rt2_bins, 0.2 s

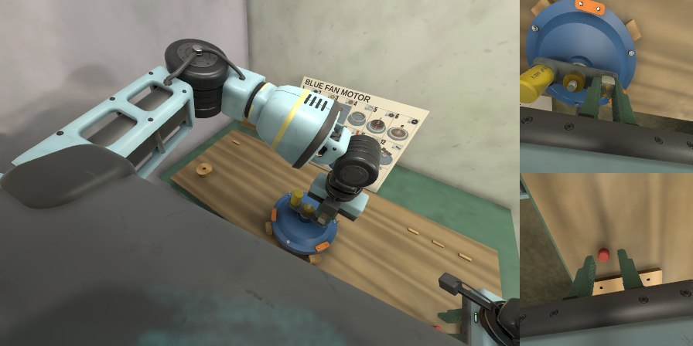R 294 -322 52, -1 1 -100, 99 -15 -1, 33. L 387 -10 131, 0 1 -100, -16 -99 -1, 17. Base. Camera 109 35 576, 57 30 -77, 46 -89 0

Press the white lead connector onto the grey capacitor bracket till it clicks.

0 128 128 128 128 128 128 179 128 128 133 128 128 128 254 128 128 128
